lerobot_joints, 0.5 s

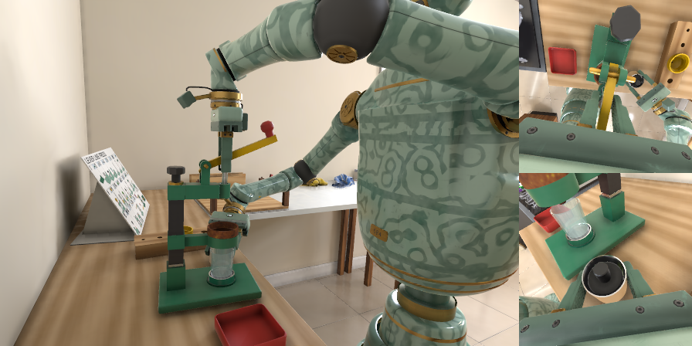R joints 21 47 -34 93 111 -50 -52, 484 -201 813, 36 75 -54, 90 -43 0, 57. L joints 112 -6 -99 66 141 -105 107, 490 -78 1062, 0 1 -100, 7 -100 -1, 21. Torso joints 325. Base. Camera 561 528 1141, -23 -96 -15, -97 23 3
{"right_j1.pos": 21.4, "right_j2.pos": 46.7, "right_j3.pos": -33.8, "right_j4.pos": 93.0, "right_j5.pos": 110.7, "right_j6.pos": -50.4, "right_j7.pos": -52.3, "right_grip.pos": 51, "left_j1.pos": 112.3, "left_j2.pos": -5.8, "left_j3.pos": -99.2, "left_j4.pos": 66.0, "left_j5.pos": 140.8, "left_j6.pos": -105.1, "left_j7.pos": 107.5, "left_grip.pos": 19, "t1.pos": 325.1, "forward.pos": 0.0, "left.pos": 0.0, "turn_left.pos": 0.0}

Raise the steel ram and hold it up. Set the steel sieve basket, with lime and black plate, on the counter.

{"right_j1.pos": 21.1, "right_j2.pos": 46.4, "right_j3.pos": -33.7, "right_j4.pos": 92.6, "right_j5.pos": 110.7, "right_j6.pos": -50.2, "right_j7.pos": -52.8, "right_grip.pos": 76, "left_j1.pos": 112.5, "left_j2.pos": -5.7, "left_j3.pos": -99.1, "left_j4.pos": 66.1, "left_j5.pos": 141.0, "left_j6.pos": -105.2, "left_j7.pos": 107.6, "left_grip.pos": 0, "t1.pos": 324.8, "forward.pos": 0.0, "left.pos": 0.0, "turn_left.pos": 0.0}
